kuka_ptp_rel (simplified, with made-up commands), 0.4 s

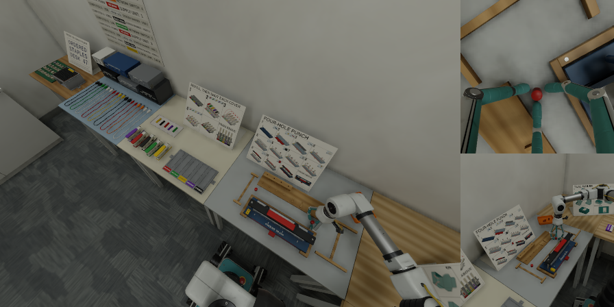R joints 79 53 -86 100 -101 83 108, 509 -213 15, 1 0 -100, -49 87 0, 28, tips 0 -20 200, 18 10 199, -18 10 200. Torso joints 311. Base. Camera 94 29 1042, 45 29 -85, 54 -84 -1

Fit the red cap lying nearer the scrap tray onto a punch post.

PTP_REL {A1 0.00, A2 -0.02, A3 -0.01, A4 -0.05, A5 0.00, A6 -0.01, A7 -0.03}
GRIP(0.4)
SET_thumb({thumb_x 0.0, thumb_y 7.3, thumb_z -1.0})
SET_index({index_x -4.1, index_y -2.3, index_z 0.1})
SET_middle({middle_x 5.6, middle_y -2.7, middle_z -1.4})
